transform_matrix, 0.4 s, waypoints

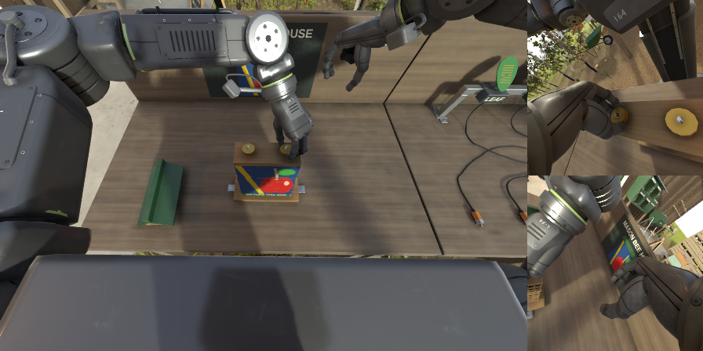R 482 -152 311, 0 0 -100, 77 64 0, 40, tips 13 13 104, 20 66 105, 5 66 105, -8 34 56, -18 33 50. L 377 -50 214, 1 0 -100, 77 63 0, 18, tips 12 -23 104, 21 -56 105, 4 -52 105, -8 -36 47, -18 -35 43. Base. Camera 120 -2 564, 47 1 -88, 1 -100 0
right matrix: -0.641 0.768 -0.001 0.482 0.768 0.641 -0.002 -0.152 -0.001 -0.002 -1.000 0.311; gripper: 0.040; thumb: 0.013 0.013 0.104; index: 0.020 0.066 0.105; middle: 0.005 0.066 0.105; ring: -0.008 0.034 0.056; little: -0.018 0.033 0.050
left matrix: -0.634 0.773 0.006 0.377 0.773 0.634 -0.002 -0.050 -0.005 0.004 -1.000 0.214; gripper: 0.018; thumb: 0.012 -0.023 0.104; index: 0.021 -0.056 0.105; middle: 0.004 -0.052 0.105; ring: -0.008 -0.036 0.047; little: -0.018 -0.035 0.043
base: 0.000 0.000 0.000

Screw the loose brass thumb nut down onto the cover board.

right matrix: -0.641 0.767 -0.001 0.481 0.767 0.641 -0.002 -0.152 -0.001 -0.002 -1.000 0.311; gripper: 0.041; thumb: 0.013 0.012 0.104; middle: 0.005 0.065 0.105; little: -0.017 0.033 0.049
left matrix: -0.592 0.806 0.003 0.375 0.806 0.592 0.007 -0.048 0.004 0.007 -1.000 0.215; gripper: 0.000; thumb: 0.008 -0.045 0.096; index: 0.018 -0.041 0.100; middle: 0.005 -0.043 0.101; ring: -0.008 -0.035 0.047; little: -0.018 -0.034 0.044
